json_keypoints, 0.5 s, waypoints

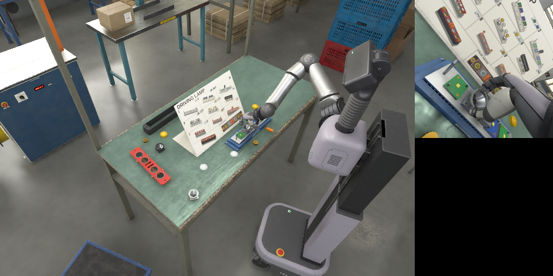R 456 -182 868, 0 -3 -100, 94 -35 1, 38, tips 13 13 104, 19 64 106, 5 65 105, -9 36 47. Base. Camera 267 878 1915, 25 -63 -74, -93 -38 1
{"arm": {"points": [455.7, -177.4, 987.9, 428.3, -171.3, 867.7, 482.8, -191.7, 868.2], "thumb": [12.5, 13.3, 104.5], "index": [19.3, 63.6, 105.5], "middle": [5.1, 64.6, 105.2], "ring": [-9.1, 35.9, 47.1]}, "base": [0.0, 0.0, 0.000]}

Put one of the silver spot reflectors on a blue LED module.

{"arm": {"points": [455.4, -176.7, 986.7, 424.6, -169.2, 866.5, 485.8, -192.1, 867.1], "thumb": [12.3, 8.8, 104.6], "index": [19.4, 67.7, 105.6], "middle": [5.0, 68.7, 105.4], "ring": [-8.6, 35.5, 47.1]}, "base": [0.1, 0.0, 0.000]}
